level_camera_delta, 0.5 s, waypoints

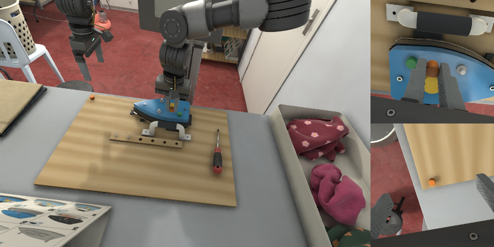R -287 403 586, 0 100 0, -6 0 -100, 110. L 4 468 478, 1 100 0, -98 1 18, 17. Camera 1367, 8 75 65, 99 -11 0

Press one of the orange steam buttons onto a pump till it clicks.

R500500499500501500500 L452510520500500501491
